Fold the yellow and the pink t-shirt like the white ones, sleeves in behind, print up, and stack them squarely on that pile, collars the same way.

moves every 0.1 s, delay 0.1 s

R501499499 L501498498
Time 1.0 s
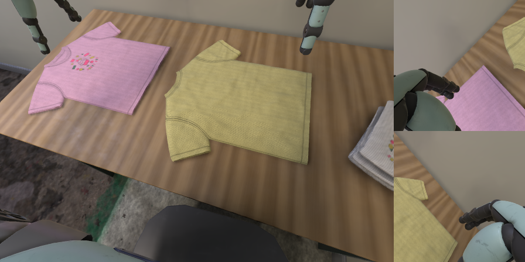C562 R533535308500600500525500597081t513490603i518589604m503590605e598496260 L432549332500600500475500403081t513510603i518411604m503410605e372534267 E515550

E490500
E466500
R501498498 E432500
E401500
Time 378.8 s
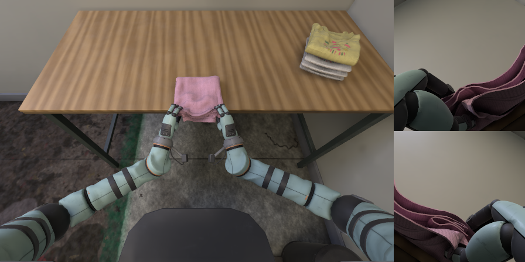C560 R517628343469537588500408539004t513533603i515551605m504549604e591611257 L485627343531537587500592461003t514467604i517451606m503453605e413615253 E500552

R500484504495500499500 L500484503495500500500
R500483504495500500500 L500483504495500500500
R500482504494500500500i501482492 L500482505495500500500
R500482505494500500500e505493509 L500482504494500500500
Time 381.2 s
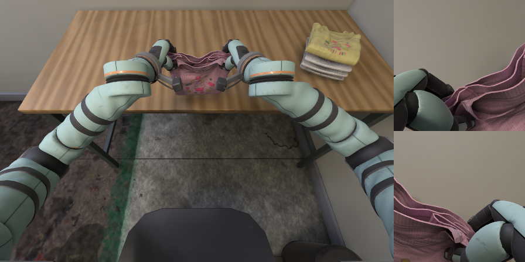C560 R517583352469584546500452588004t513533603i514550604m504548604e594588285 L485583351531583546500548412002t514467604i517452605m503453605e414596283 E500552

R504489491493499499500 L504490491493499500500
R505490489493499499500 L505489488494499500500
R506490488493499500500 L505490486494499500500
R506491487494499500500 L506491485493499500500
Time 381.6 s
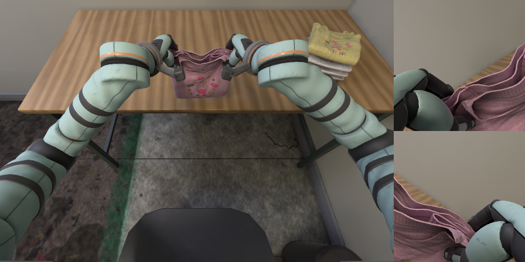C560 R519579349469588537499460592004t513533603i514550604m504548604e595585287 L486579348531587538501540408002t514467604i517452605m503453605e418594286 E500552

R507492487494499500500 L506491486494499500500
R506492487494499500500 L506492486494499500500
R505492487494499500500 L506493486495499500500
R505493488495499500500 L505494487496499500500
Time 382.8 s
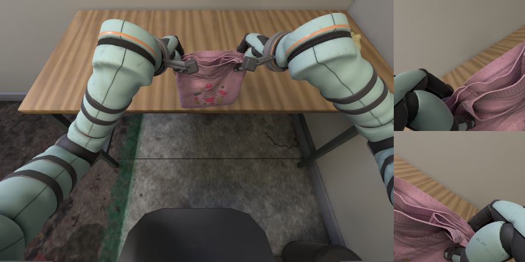C560 R524574338468592521496476597004t513532603i514550604m504548604e600578287 L491574336530592524504524403002t514467604i517452605m503453605e431595290 E500552

R499498498
hold
hold
hold
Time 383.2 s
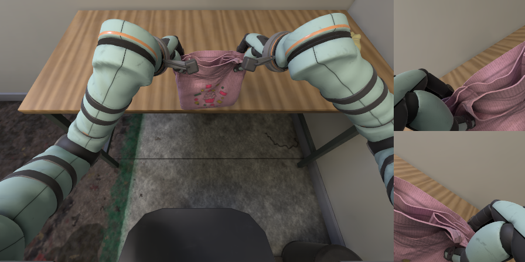C560 R524574338468592521496476597004t513532603i514550604m504548604e600578288 L491574336530592524504524403002t514467604i517452605m503453605e431595290 E500552

hold
hold
R499497498e502495500 L500497499
R499490498e506482499 L500490498e505496496
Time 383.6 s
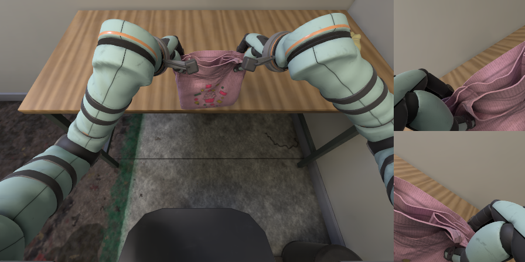C560 R524574338468592521496476597004t513532603i514550604m504548604e600578288 L491574336530592524504524403002t514467604i517452605m503453605e431595290 E500552

R499481497e508468496 L500481497501500500500e512491490
R500475497e508462495 L500474497e517487486
R500472497e506461495 L500472497e522486485
R500473498e504464495 L499474498e525487485
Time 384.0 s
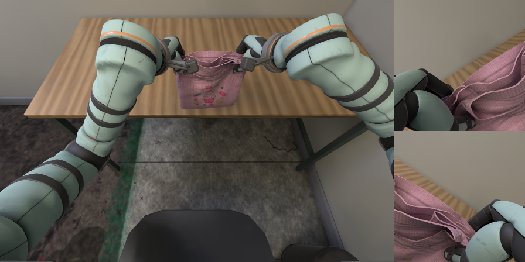C559 R524574340468592521496476597004t513532603i514550604m504548604e603572289 L492573339530592525504525403002t514467604i517452605m503453605e437597289 E500552

R500479500500500500500e503470495 L499479500e523488484
R499485501e502476494 L500486501e523490481
R499492501e502483494 L499493501e524495479
R499498500 L499498499500500500500e518500485
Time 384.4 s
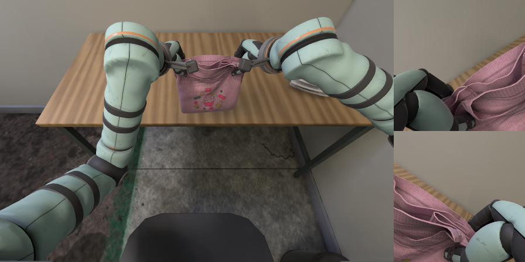C556 R524575345468592522496476597004t513532603i514550604m504548604e605568292 L491575344530592524504524403002t514467604i517452605m503453605e448603287 E500552

hold
R499499499
hold
hold
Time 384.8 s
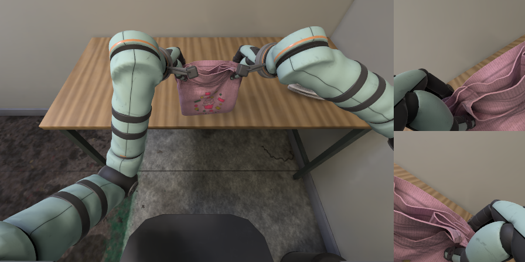C556 R524577347468592521496476597004t513532603i514550604m504548604e605569292 L491577345530592524504524403002t514467604i517452605m503453605e452605284 E500552

hold
hold
hold
hold
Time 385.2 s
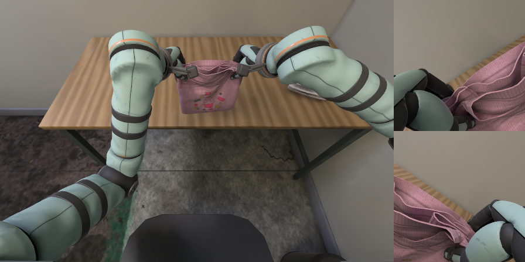C556 R524577346468592522496476597004t513532603i514550604m504548604e605569292 L491577345530592524504524403002t514467604i517452605m503453605e452605284 E500552

hold
hold
hold
hold
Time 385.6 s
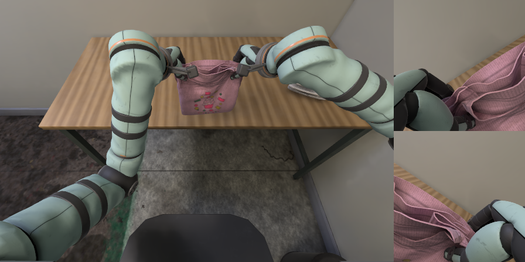C556 R524577346468592522496476597004t513532603i514550604m504548604e605569292 L491577345530592524504524403002t514467604i517452605m503453605e452605283 E500552

hold
Re494512500
R499498499e484530499
Re476540498
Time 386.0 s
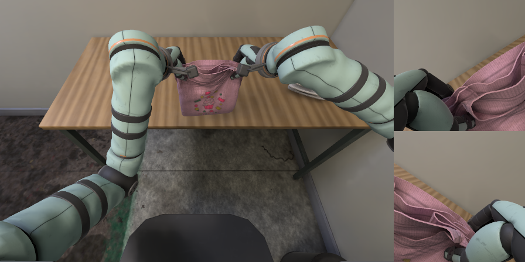C556 R524577346468592521496476597004t513532603i514550604m504548604e604571292 L491577345530592524504524403002t514467604i517452605m503453605e452605284 E500552

Re470541497
Re466540495
Re464535495
Re475522496
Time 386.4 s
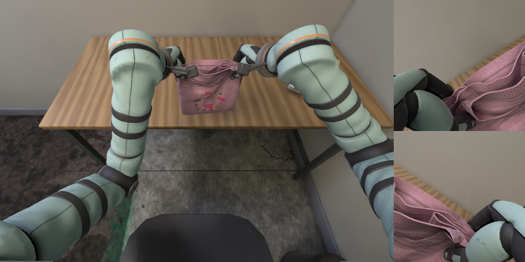C556 R524577346468592521496476597004t513532603i514550604m504548604e592588290 L491577345530592524504524403002t514467604i517452605m503453605e452605283 E500552

hold
R500499499
hold
hold
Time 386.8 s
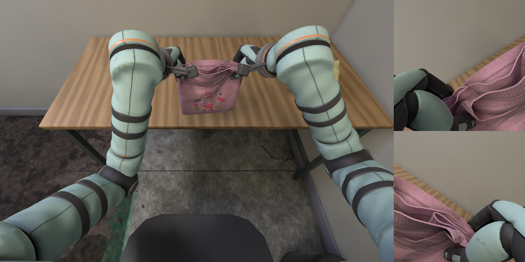C556 R524577347468592521496476597004t513532603i514550604m504548604e586594289 L491577345530592524504524403002t514467604i517452605m503453605e452605284 E500552

hold
hold
hold
B502499498
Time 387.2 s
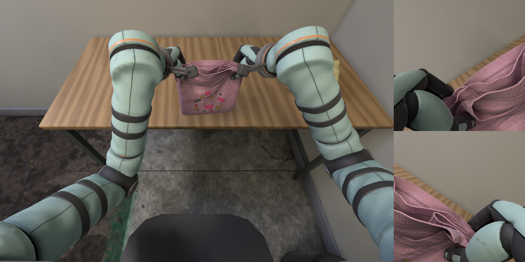C556 R524577347468592521496476597004t513532603i514550604m504548604e586594289 L491577345530592524504524403002t514467604i517452605m503453605e452605284 E500552

B510495493
B520489486
B530484478
B539479472
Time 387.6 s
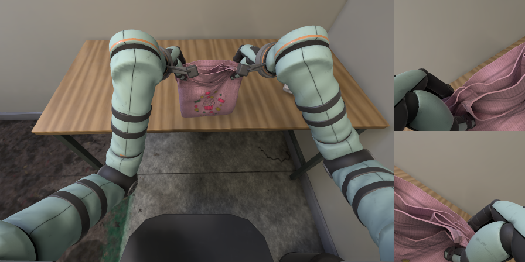C556 R524576348469592522496475597004t513532603i514550604m504548604e588594292 L492576346530592525504525403002t514467604i517452605m503453605e454605286 E500552

B547475467
B552472463
B555470460
B557469458
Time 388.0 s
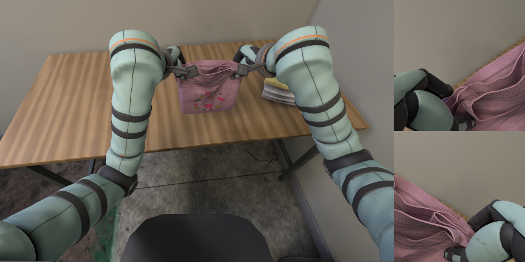C556 R524577347469592521496476597004t513532603i514550604m504548604e584594287 L491577346530592524504524403002t514467604i517452605m503453605e450605280 E500552

B556469459
B553471461
B548474465
B542478470
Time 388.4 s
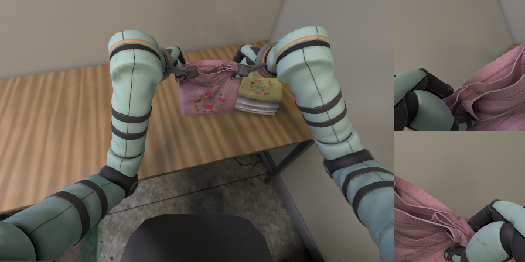C556 R524577346468592521496476597004t512533603i514550604m504548604e583594287 L491577345530592524504524403002t514467604i517452605m503453605e450605279 E500552

B534482476
B524487482
B514492490
hold
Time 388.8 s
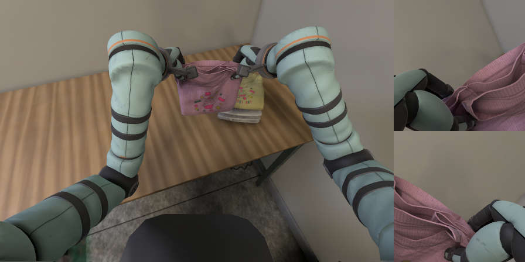C556 R524577345468592521496476597004t512533603i514550604m504548604e585594287 L491577344530592524504524403002t514467604i517452605m503453605e451605280 E500552

hold
hold
R499498500
hold
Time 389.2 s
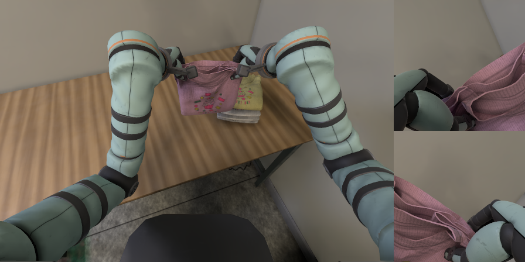C556 R524576346469592522496476597004t512533603i514550604m504548604e587594290 L491577345530592525504525403002t514467604i517452605m503453605e453605284 E500552

hold
hold
hold
hold
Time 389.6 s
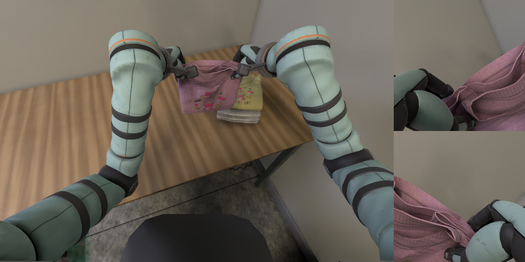C556 R524577346468592521496476597004t512533603i514550604m504548604e586594289 L491577345530592524504524403002t514467604i517452605m503453605e452605283 E500552

hold
hold
hold
hold
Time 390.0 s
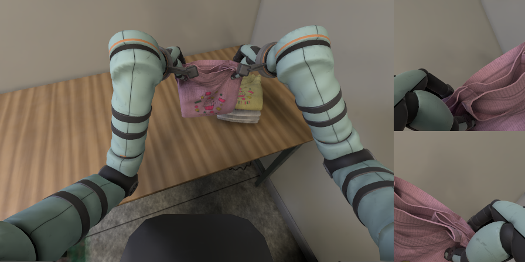C556 R524577347468592521496476597004t512533603i514550604m504548604e586594289 L491577345530592524504524403002t514467604i517452605m503453605e452605284 E500552

hold
hold
hold
hold
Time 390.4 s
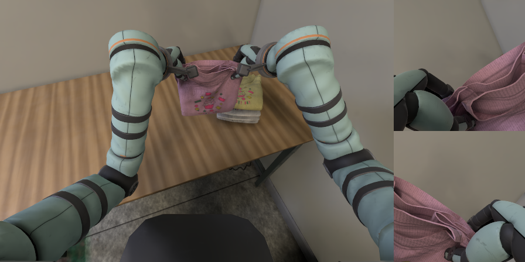C556 R524577347468592521496476597004t512533603i514550604m504548604e586594289 L491577345530592524504524403002t514467604i517452605m503453605e452605284 E500552

hold
hold
hold
hold
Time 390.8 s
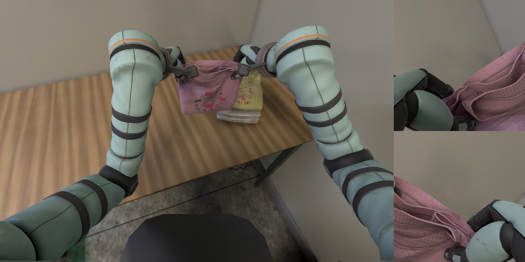C556 R524577347468592521496476597004t512533603i514550604m504548604e586594289 L491577345530592524504524403002t514467604i517452605m503453605e452605284 E500552

hold
hold
hold
hold
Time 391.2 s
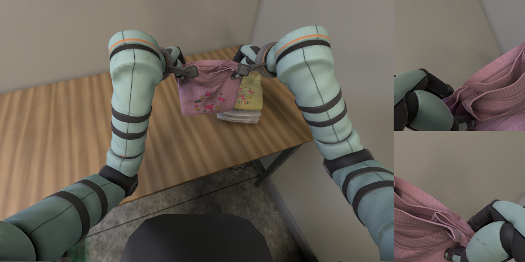C556 R524577347468592521496476597004t512533603i514550604m504548604e586594289 L491577345530592524504524403002t514467604i517452605m503453604e452605284 E500552

hold
hold
hold
hold
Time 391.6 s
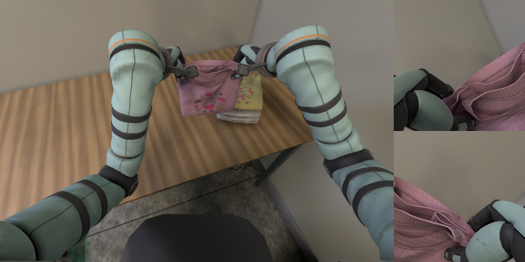C556 R524577347468592521496476597004t512533603i514550604m504548604e586594289 L491577345530592524504524403002t514467604i517452605m503453604e452605284 E500552

hold
hold
hold
hold
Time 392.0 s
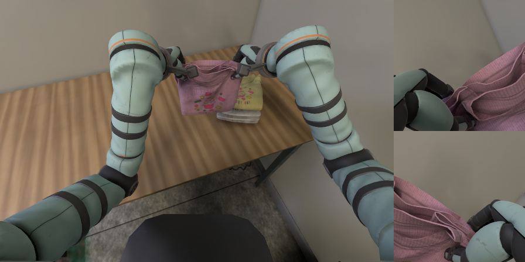C556 R524577347468592521496476597004t512533603i514550604m504548604e586594289 L491577345530592524504524403002t514467604i517452605m503453604e452605284 E500552

hold
hold
B506496494
B517487483
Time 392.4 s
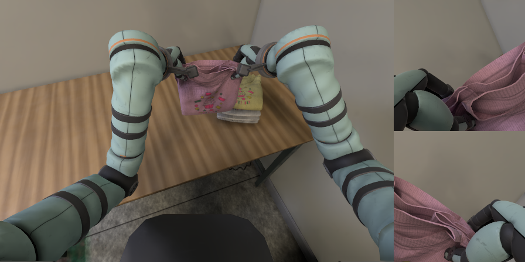C556 R524577347468592522496476597004t512533603i514550604m504548604e586594290 L491577345530592524504524403002t514467604i517452605m503453604e452605284 E500552

B529478471
B536472464
B538470462
B534474467
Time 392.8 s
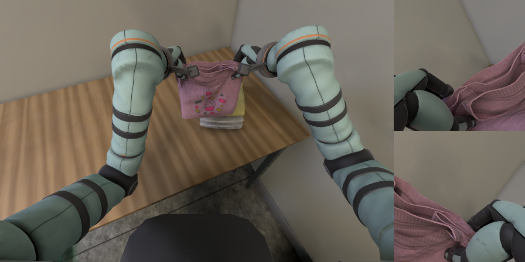C556 R525577347469592521496476597004t512533603i514550604m504548604e584594289 L492577346530592524504524403002t514467604i517452605m503453604e450605281 E500552

B523482477
B510492489
hold
hold
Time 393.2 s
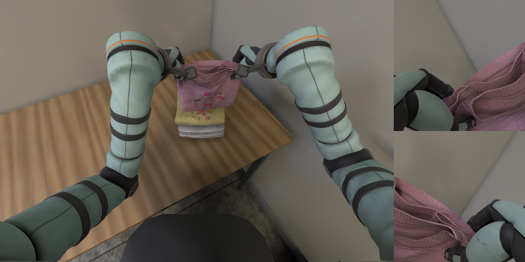C556 R523577345468592521496476597003t512533603i514550604m504548604e584594287 L490577344530592524504524403002t514467604i517452605m503453604e450605281 E500552

hold
hold
hold
hold
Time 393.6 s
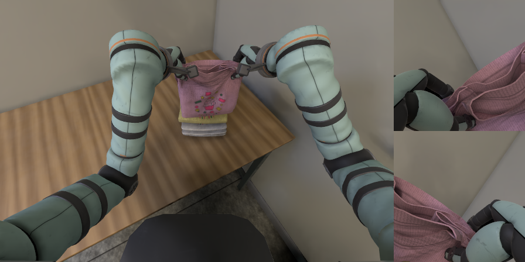C556 R524577347469592521496476597004t512533603i514550604m504548604e586594290 L492577346530592524504524403002t514467604i517452605m503454604e453605284 E500552

hold
hold
hold
hold
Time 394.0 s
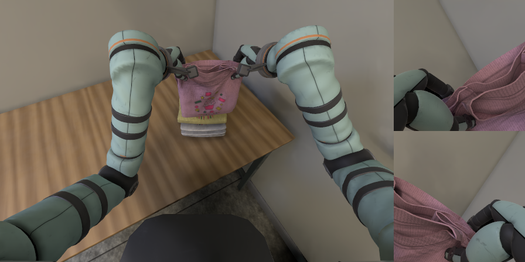C556 R524577346468592522496476597004t512533603i514550604m504548604e586594289 L491577345530592524504524403002t514467604i517452605m503454604e452605283 E500552

hold
hold
hold
hold
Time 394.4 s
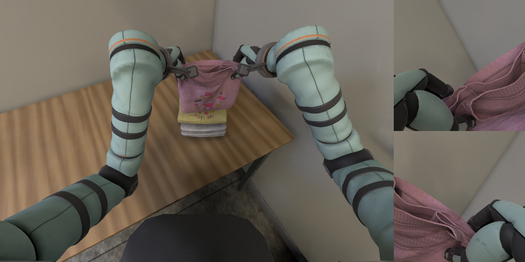C556 R524577347468592521496476597004t512533603i514550604m504548604e586594289 L491577345530592524504524403002t514467604i517452605m503454604e452605283 E500552

hold
hold
hold
hold
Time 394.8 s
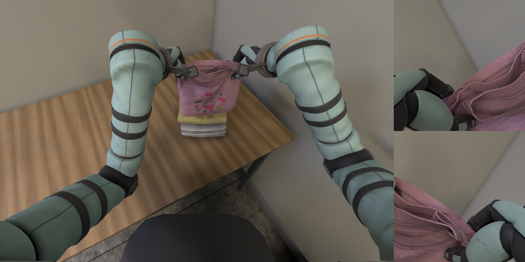C556 R524577347468592521496476597004t512533603i514550604m504548604e586594289 L491577345530592524504524403002t514467604i517452605m503454604e452605284 E500552

hold
hold
hold
hold
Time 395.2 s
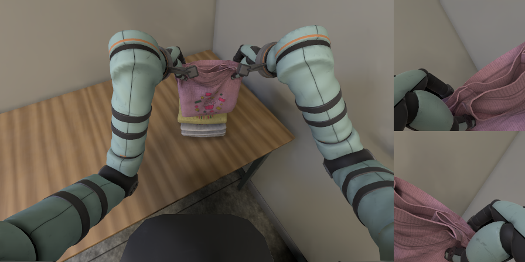C556 R524577347468592521496476597004t512533603i514550604m504548604e586594289 L491577345530592524504524403002t514467604i517452605m503454604e452605284 E500552

hold
hold
hold
hold
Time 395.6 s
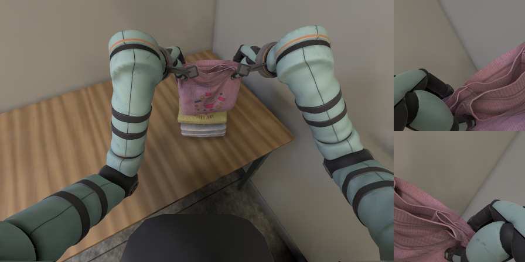C556 R524577347468592521496476597004t512533603i514550604m504548604e586594289 L491577345530592524504524403002t514467604i517452605m503454604e452605284 E500552

hold
hold
hold
hold
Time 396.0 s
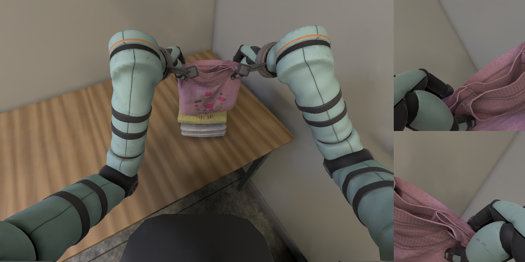C556 R524577347468592521496476597004t512533603i514550604m504548604e586594289 L491577345530592524504524403002t514467604i517452605m503454604e452605284 E500552

hold
hold
hold
hold
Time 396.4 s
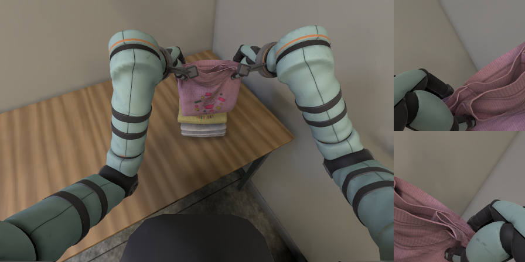C556 R524577347468592521496476597004t512533603i514550604m504548604e586594289 L491577345530592524504524403002t514467604i517452605m503454604e452605284 E500552

hold
hold
hold
hold
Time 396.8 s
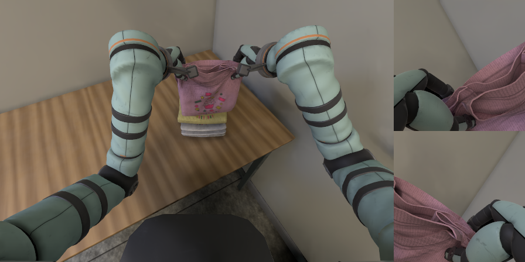C556 R524577347468592521496476597004t512533603i514550604m504548604e586594289 L491577345530592524504524403002t514467604i517452605m503454604e452605284 E500552

hold
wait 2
R499499498 L499499499
R499500498499500500500 L499500498499500500500e493499503
R498501497498501500500 L498501498498501500500e490498504
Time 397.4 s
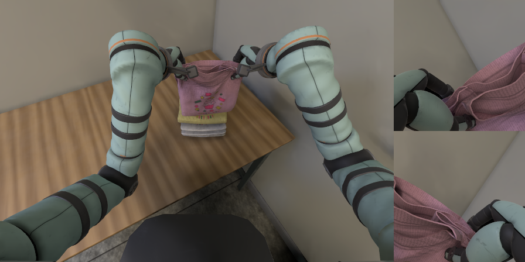C556 R524577346468592521496476597004t512533603i514550604m504548604e586594289 L491577345530592524504524403002t514467604i517452605m503454604e452605284 E500552

R497501497498501500500 L497502498497501500500e492499503
R497502496497501500500 L497503497497501500500e493499502
R498504495496501500500 L497503496496502500500e493500502
R497504495496502500500 L497504496496502500500e493500502
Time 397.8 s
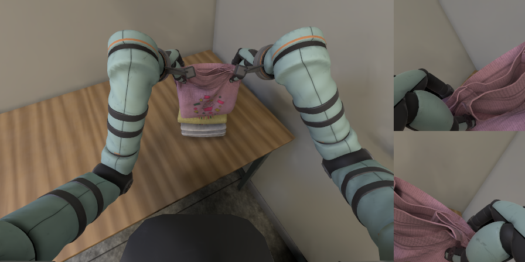C556 R523579345469593518497480598003t512533603i514550604m504548604e586594290 L491579344530593520502520402002t514467604i517452605m503454604e449605285 E500552

R497505495495502500500 L497505497495501500500e493500502
R497505495495501500500 L496505498495501499500e494499502
R497505496495501500500 L496505498495501499500e494499501
R497506496495501499500 L497506497495501500500e493499502
